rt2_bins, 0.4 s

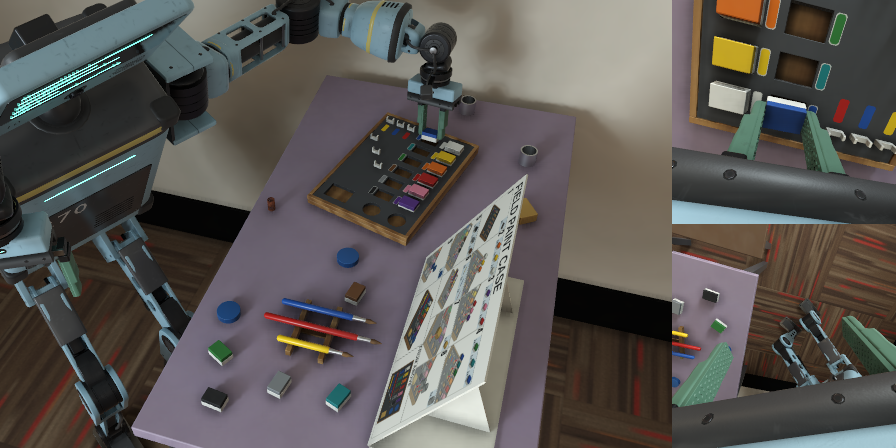R 404 -201 325, 0 0 -100, -52 -85 0, 110. L 316 727 48, 13 -11 -98, -96 -26 -10, 37. Base. Camera 1124 -297 1060, -52 47 -71, 68 74 -1

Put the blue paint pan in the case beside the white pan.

0 128 128 128 128 128 128 0 128 128 123 128 128 128 255 128 128 128
